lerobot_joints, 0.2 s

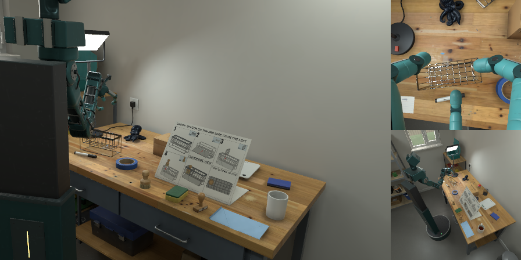R joints -4 32 112 12 -77 144, 651 35 287, 56 -16 -81, -71 -60 -37, 65, tips 0 -50 153, 32 18 143, -31 18 142. Torso joints 796. Base. Camera -1079 -601 704, 96 8 -28, 10 -99 7
{"j1.pos": -4.3, "j2.pos": 31.6, "j3.pos": 111.9, "j4.pos": 11.6, "j5.pos": -76.8, "j6.pos": 143.7, "grip.pos": 44, "thumb_x.pos": 0.0, "thumb_y.pos": -49.6, "thumb_z.pos": 152.6, "index_x.pos": 31.7, "index_y.pos": 18.3, "index_z.pos": 143.5, "middle_x.pos": -31.0, "middle_y.pos": 17.9, "middle_z.pos": 142.3, "t1.pos": 796.4, "forward.pos": 0.0, "left.pos": 0.0, "turn_left.pos": 0.0}

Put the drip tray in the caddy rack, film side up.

{"j1.pos": -4.3, "j2.pos": 31.6, "j3.pos": 112.0, "j4.pos": 11.6, "j5.pos": -76.8, "j6.pos": 143.7, "grip.pos": 30, "thumb_x.pos": 0.0, "thumb_y.pos": -37.4, "thumb_z.pos": 143.5, "index_x.pos": 22.2, "index_y.pos": 12.8, "index_z.pos": 136.5, "middle_x.pos": -21.6, "middle_y.pos": 12.4, "middle_z.pos": 136.5, "t1.pos": 796.4, "forward.pos": -0.1, "left.pos": 0.0, "turn_left.pos": -0.2}
